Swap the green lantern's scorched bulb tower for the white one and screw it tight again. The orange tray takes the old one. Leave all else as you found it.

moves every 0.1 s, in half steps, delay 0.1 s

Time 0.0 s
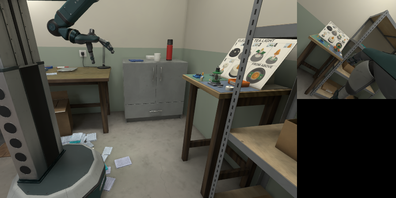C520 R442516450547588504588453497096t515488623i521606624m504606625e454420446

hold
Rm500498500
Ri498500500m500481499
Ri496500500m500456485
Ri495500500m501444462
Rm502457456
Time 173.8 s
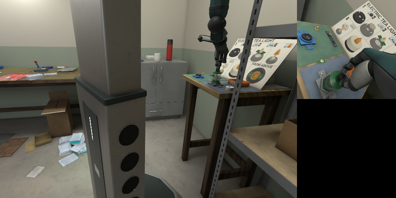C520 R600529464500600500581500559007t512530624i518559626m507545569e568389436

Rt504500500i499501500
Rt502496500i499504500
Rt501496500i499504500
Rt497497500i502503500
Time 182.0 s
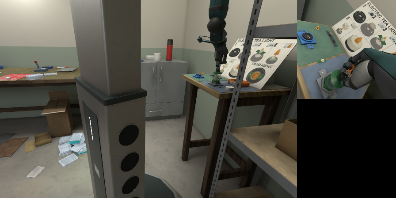C520 R600530464500600500581500559003t508533624i522559625m507544577e568390436

Rt509508497i495493497
Rt508509497i497492498
Rt504500500i498501500
Rt502497500i499504500
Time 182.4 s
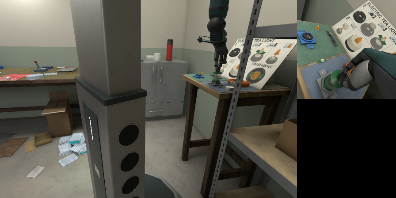C520 R600530464500600500581500559006t515531624i515562625m507544577e568390436

Rt501496500i499505500
Rt498497499i501504499
Rt492499500i507501500
Rt487503500i512497500
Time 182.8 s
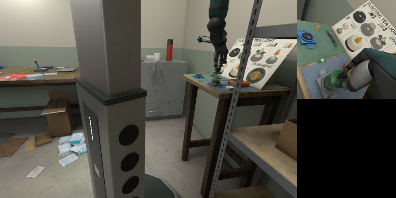C520 R600530464500600500581500559012t515528624i516566625m507544577e568390436

Rt486506500i513494500
Rt492508500i508493500
Rt500509499i501492499
Rt507510499i496490498
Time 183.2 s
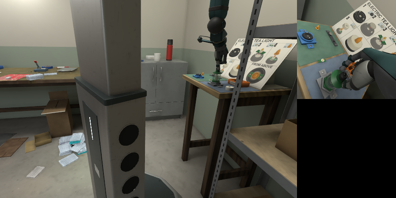C520 R600530464500600500581500559002t501535624i529559625m507544577e568390436

Rt508509499i494490498
Rt508505499i496494498
Ri496495498
Rt508504499i496495497
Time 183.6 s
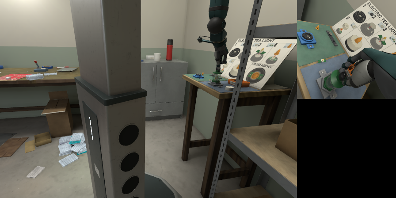C520 R600530464500600500581500559000t504537624i526557625m507544577e568390436

Rt509505498i495495497
Rt510505498i495495497
Rt510506498i494494498
Rt510508498i495493498
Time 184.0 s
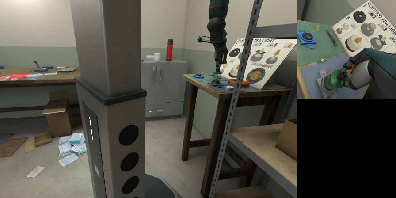C520 R600530464500600500581500559004t509533624i521560625m507544577e568390436

hold
Rt507509497
Rt503498500i499502500
Rt502495500i499505500
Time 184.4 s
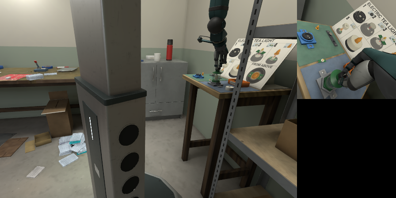C520 R600530464500600500581500559006t516531624i516562625m507544577e568390436

Rt500495500
Rt495497500i505503500
Rt488502500i510499500
Rt485506500i513495500
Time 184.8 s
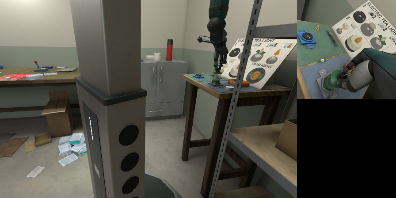C520 R600530464500600500581500559013t514527625i518566626m507544577e568390436

Rt489508499i510493499
Rt497508499i504492499
Rt504509499i497491498
Rt508510499i495490498
